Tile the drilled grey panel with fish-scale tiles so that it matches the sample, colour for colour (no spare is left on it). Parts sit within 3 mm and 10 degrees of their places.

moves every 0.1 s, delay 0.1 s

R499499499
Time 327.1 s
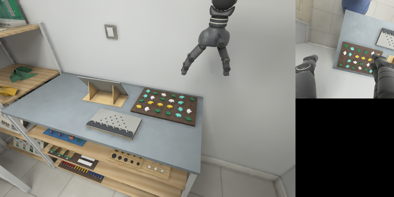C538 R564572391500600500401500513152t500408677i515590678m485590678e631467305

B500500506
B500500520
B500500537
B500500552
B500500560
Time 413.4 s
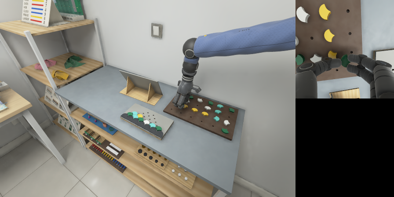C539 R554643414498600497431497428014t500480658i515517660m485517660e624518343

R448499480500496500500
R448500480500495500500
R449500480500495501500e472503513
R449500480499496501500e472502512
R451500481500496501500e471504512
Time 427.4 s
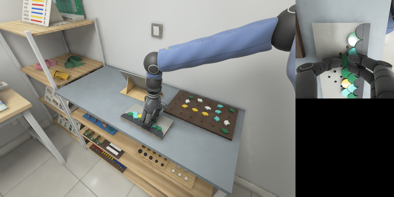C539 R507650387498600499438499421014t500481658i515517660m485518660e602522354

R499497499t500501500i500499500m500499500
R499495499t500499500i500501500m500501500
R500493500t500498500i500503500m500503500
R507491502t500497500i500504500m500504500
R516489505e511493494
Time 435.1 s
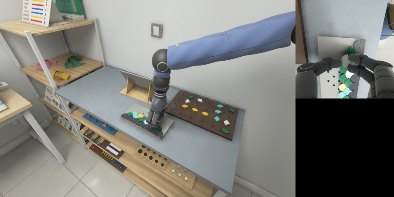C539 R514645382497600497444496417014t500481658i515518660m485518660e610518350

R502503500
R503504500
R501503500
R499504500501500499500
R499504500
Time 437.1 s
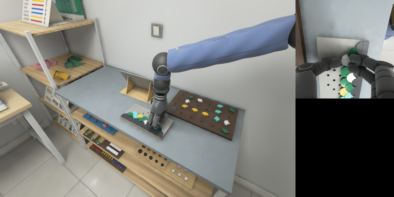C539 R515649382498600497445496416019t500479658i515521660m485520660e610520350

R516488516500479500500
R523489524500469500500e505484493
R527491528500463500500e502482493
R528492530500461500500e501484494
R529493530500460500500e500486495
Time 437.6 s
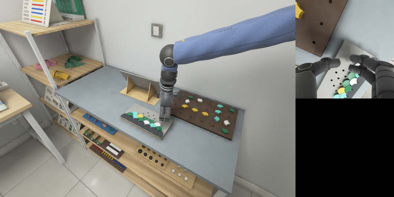C539 R526644394499600496493496400021t500478658i515521660m485521660e612513347

R530494531501460500500e497486496
R529496531501460500500
R530496531501459499500
R530497531501458499500
R530498531501458500500e490489500
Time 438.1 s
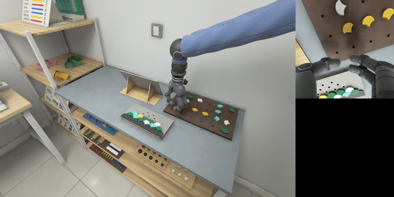C539 R543642411502600496563496423021t500478658i515521660m485521660e610505345

R531499531501459500500e489490500
R531500531501459500500
R531500531501458500500
R531500532501458500500
R530500531502459500500e494505505
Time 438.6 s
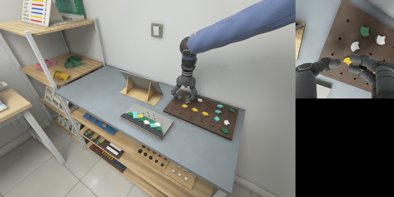C539 R560642428504600498599496489021t500477658i515521660m485521660e604500345

R528500529502461500500e504516506
R525500525501466499500e511525507
R521502520501472499500e511526507
R515501515501478500500e509522506
R510501511501485500500e505516504
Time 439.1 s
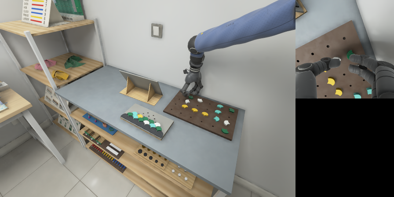C539 R574643442503600501587496549021t500477658i515521660m485521660e606506347

R505500506501491499500e499510504
R501500502
R500499500
R500499499500500500500
hold
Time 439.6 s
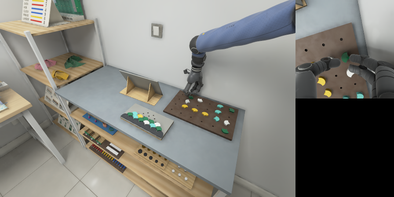C539 R576644445504600502581496559021t500477658i515521660m485521660e607509348

hold
R499499499
R499504499
R500509499
R500513499501500500500
R500513499
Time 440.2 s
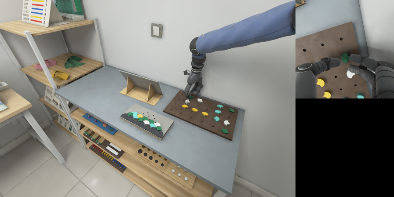C539 R576646445503600502580496559021t500477658i515521660m485521660e607511348

R499511498
R499507499t500505500i500496500m500496500
R499503499t500506500i500495500m500495500
Ri500495500m500495500
R500500499t500504500i500495500m500495500
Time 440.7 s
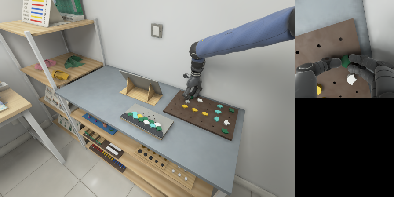C539 R576652445503600503580496559015t500481658i515519660m485518660e608514349

Rt500500499i500499499m500498499
Rt500502498i500497498m500497498
Rt500504497i500496497m500496497
Rt500504498
R499496499
R499491499
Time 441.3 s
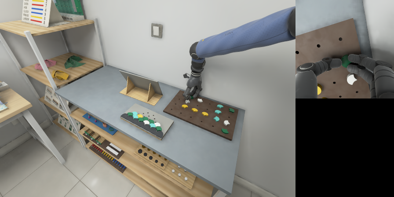C539 R576652445503600503580496559014t500481658i515518660m485517660e608514349

R499487499
R498486498
R493488494500506499500
R485490490500513499500
R474492482500523500500e504508501
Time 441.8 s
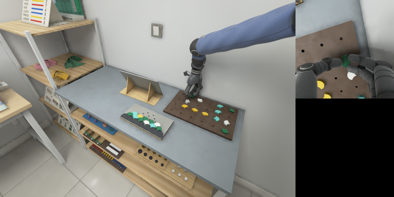C539 R576647444504600503582495556014t500481658i515518660m485517660e608511348

R466493474499532500500e507512501
R462494468499538500500
R459495466499541500500
R459496465499541500500
R460497466499540500500
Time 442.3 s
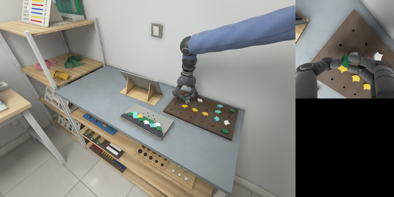C539 R558644430505600501600495501014t500481658i515518660m485517660e612514347

R460498467499540500500
R460498468499540500500e496513506
R458499469499540500500e493513507
R456499471499540500500e491516508
R455500474499540500500e487518510
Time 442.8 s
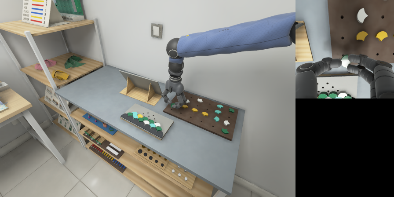C539 R537644413504600498574496433014t500481658i515518660m485517660e612520349

R453500478499540500500e484518511
R451500483499540500500e478519513
R449501488500541500500e473520514
R449501494500541500500e468508512
R450501499500539500500e461490509
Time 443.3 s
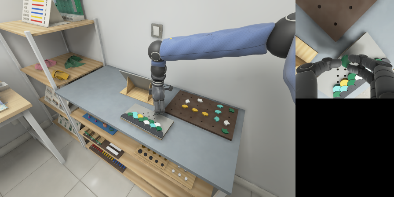C539 R512644403501600496508496400014t500481658i515518660m485517660e602529355

R456500503500534500500e460481506
R463500505500529500500e467493506
R474500505500522501500e479507506
R482501505500515501500e489509504
R489501503500509501500e493508503
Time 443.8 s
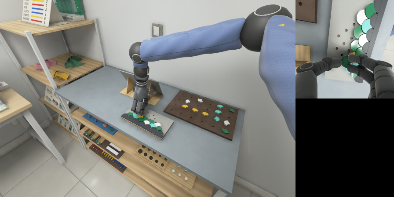C539 R492645404499600496451496413014t500481658i515518660m485517660e584525359

R494500501
R497499500501501500500
hold
hold
hold
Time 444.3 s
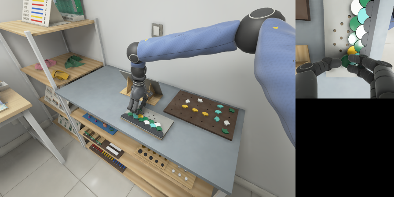C539 R488646405498600496444496417014t500481658i515518660m485517660e581526360

hold
hold
R500499499
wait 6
R500500499
R501502499500500499500
R501504499501501499500
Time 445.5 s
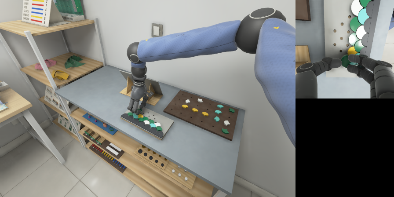C539 R489646405497600497444496417014t500481658i515518660m485517660e582526360

R500504499
R500504499
R499504499
R499504499
R499503499
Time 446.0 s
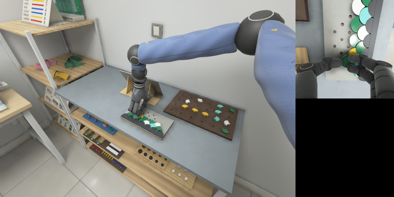C539 R489648405498600497443497418014t500481658i515518660m485517660e582528360

R499502499
R499501499
hold
hold
Rt500502499i500498498m500497498
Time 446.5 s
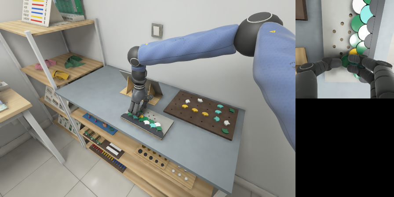C539 R489650405498600497443497418014t500481658i515518660m485517660e582529360

R499498499t500501500i500499500m500499500
R499496499t500499500i500501500m500501500
R500493499500499499500t500497500i500503500m500503500
R506490497500496499500m500504500
R514488496500491500500i500503500
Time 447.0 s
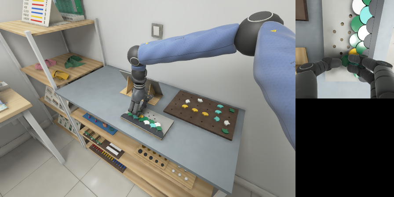C539 R490649405499600497444497417016t500480658i515518660m485518660e582528360

R528487495500485500500
R539487494500480500500
R546489495500476500500e534482487
R549491499499474500500e532482486
R549493505499473500500e528486487
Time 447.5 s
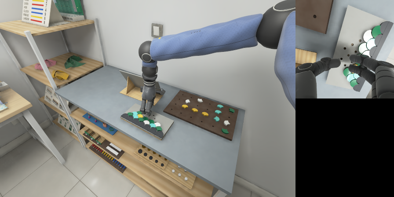C539 R506643403499600498471497404021t500478658i515521660m485521660e595520355

R548495510500473500500e524488488
R547496515500474500500
R546497519500474500500
R545499522500473499500
R544500524500473499500
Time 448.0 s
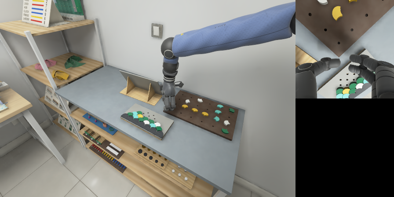C539 R532641410500600497520497402021t500478658i515521660m485521660e609513348

R542500525500473500500e503493496
R541501526500474500500e506502498
R539501527501475499500e508512501
R536502526501477499500e508517503
R530502522501480499500e507518503
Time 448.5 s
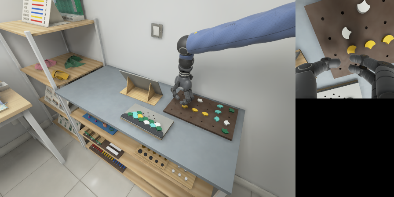C539 R555642424502600496564496423021t500478658i515521660m485521660e613512346

R524502518501483499500
R517502513500488499500
R510501509500492499500
R504501504501496500500
R502500501501498500500
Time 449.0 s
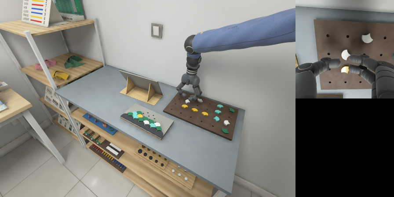C539 R567644433503600497583495444021t500478658i515521660m485521660e614515347

hold
R499499499
hold
hold
R499504499
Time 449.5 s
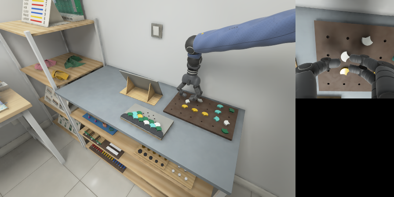C539 R568644433503600498584496445021t500478658i515521660m485521660e614516347

R499510500500501499500
R499514500
R499513500
R499510500
R499506499t500505500i500496500m500496500e503515503
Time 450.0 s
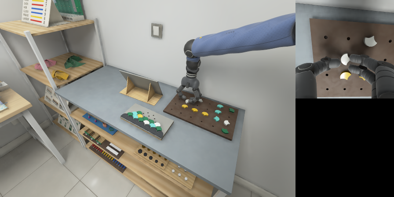C539 R568649434504600497583495445021t500478658i515521660m485521660e613519348

R500503499t500506500i500495500m500495500
R500501499i500495500m500495500
Rt500499500i500498500m500495500
Rm500499499
Rt500501498i500497498m500498498
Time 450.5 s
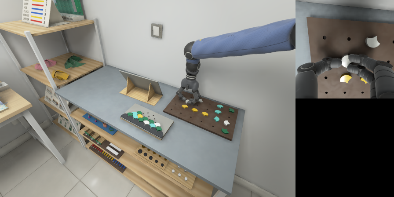C539 R568652434504600498583495445014t500481659i515519661m485517661e615522349

Rt500504498i500497498m500497498
Rt500505498i500496498
R499495499
R499491499
R499487499m500496498
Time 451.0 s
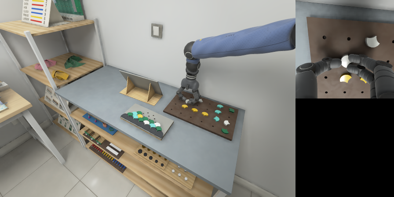C539 R568651434504600497583495445014t500481658i515518660m485517660e615522349

R498486499500501500500
R492487496500505500500
R484489491500510500500
R473491484500517500500
R464493477500523500500
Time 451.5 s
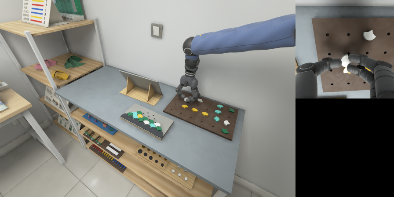C539 R563646431504600497577496436014t500481658i515518660m485517660e615519348

R457494473500527500500
R454495472499529500500
R453496472499530500500e491508506
R453497472499531500500e486501506
R453498473500531500500e483497506
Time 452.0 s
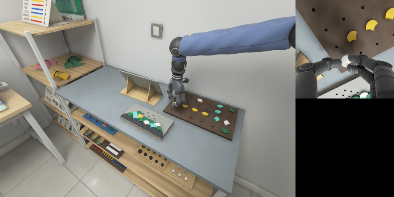C539 R540644417502600496535496406014t500481658i515518660m485517660e613522349

R453499473500530500500e485503507
R452500475499530501500e483512510
R452500477499530501500e478506510
R453501480499529500500e473499509
R454499483500527500500e474503509
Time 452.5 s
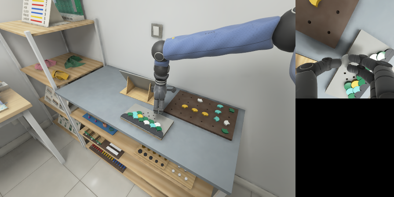C539 R515644404500600496479496402014t500481658i515518660m485517660e604523353

R459500488500523501500e479511509
R467501492500519501500e483512508
R477501496500513501500
R484501497500509500500
R490501498500505500500
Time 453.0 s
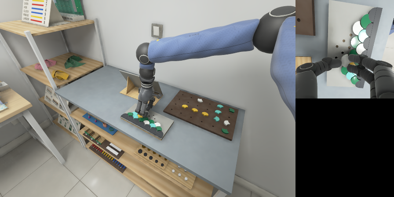C539 R498645400498600497447496415014t500481658i515518660m485517660e593525357

hold
hold
R499499499
R499499499
hold
hold
